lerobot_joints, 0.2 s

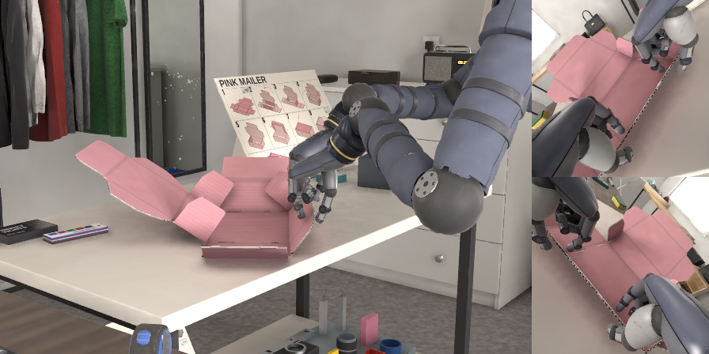R joints 44 28 -68 104 33 -58 27, 504 -2 57, 5 4 -100, 74 67 6, 10, tips 15 29 124, 15 64 126, 7 43 74, -10 40 66, -21 39 60. L joints 13 35 -42 126 5 -79 49, 444 140 57, 7 -1 -100, -99 7 -7, 10, tips 15 -29 124, 16 -65 125, 7 -43 74, -10 -40 66, -22 -39 60. Torso joints 718. Base. Camera -44 1423 413, 40 -89 -21, -91 -41 0
{"right_j1.pos": 43.8, "right_j2.pos": 28.3, "right_j3.pos": -67.7, "right_j4.pos": 103.5, "right_j5.pos": 33.0, "right_j6.pos": -58.4, "right_j7.pos": 27.3, "right_grip.pos": 10, "right_thumb_x.pos": 15.3, "right_thumb_y.pos": 28.8, "right_thumb_z.pos": 124.2, "right_index_x.pos": 15.2, "right_index_y.pos": 63.6, "right_index_z.pos": 125.7, "right_middle_x.pos": 6.5, "right_middle_y.pos": 43.5, "right_middle_z.pos": 73.9, "right_ring_x.pos": -9.8, "right_ring_y.pos": 40.1, "right_ring_z.pos": 66.1, "right_little_x.pos": -21.4, "right_little_y.pos": 39.3, "right_little_z.pos": 59.9, "left_j1.pos": 12.7, "left_j2.pos": 35.3, "left_j3.pos": -42.5, "left_j4.pos": 125.6, "left_j5.pos": 5.2, "left_j6.pos": -79.4, "left_j7.pos": 49.0, "left_grip.pos": 11, "left_thumb_x.pos": 15.2, "left_thumb_y.pos": -28.8, "left_thumb_z.pos": 124.4, "left_index_x.pos": 15.6, "left_index_y.pos": -65.2, "left_index_z.pos": 125.3, "left_middle_x.pos": 6.5, "left_middle_y.pos": -43.4, "left_middle_z.pos": 73.8, "left_ring_x.pos": -10.1, "left_ring_y.pos": -40.1, "left_ring_z.pos": 66.2, "left_little_x.pos": -21.7, "left_little_y.pos": -38.7, "left_little_z.pos": 59.6, "t1.pos": 718.3, "forward.pos": 0.0, "left.pos": 0.0, "turn_left.pos": 0.0}

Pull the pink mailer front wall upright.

{"right_j1.pos": 43.8, "right_j2.pos": 28.3, "right_j3.pos": -67.7, "right_j4.pos": 103.5, "right_j5.pos": 33.1, "right_j6.pos": -58.4, "right_j7.pos": 27.3, "right_grip.pos": 4, "right_thumb_x.pos": 15.3, "right_thumb_y.pos": 31.8, "right_thumb_z.pos": 124.2, "right_index_x.pos": 16.2, "right_index_y.pos": 57.5, "right_index_z.pos": 125.7, "right_middle_x.pos": 6.4, "right_middle_y.pos": 43.6, "right_middle_z.pos": 74.5, "right_ring_x.pos": -10.2, "right_ring_y.pos": 40.2, "right_ring_z.pos": 66.0, "right_little_x.pos": -21.2, "right_little_y.pos": 38.9, "right_little_z.pos": 59.6, "left_j1.pos": 12.7, "left_j2.pos": 35.3, "left_j3.pos": -42.5, "left_j4.pos": 125.6, "left_j5.pos": 5.2, "left_j6.pos": -79.4, "left_j7.pos": 49.0, "left_grip.pos": 5, "left_thumb_x.pos": 15.2, "left_thumb_y.pos": -32.8, "left_thumb_z.pos": 124.4, "left_index_x.pos": 15.6, "left_index_y.pos": -61.1, "left_index_z.pos": 125.3, "left_middle_x.pos": 6.5, "left_middle_y.pos": -43.4, "left_middle_z.pos": 73.6, "left_ring_x.pos": -10.0, "left_ring_y.pos": -40.3, "left_ring_z.pos": 65.6, "left_little_x.pos": -21.4, "left_little_y.pos": -38.7, "left_little_z.pos": 59.7, "t1.pos": 718.2, "forward.pos": -0.1, "left.pos": 0.0, "turn_left.pos": 0.0}
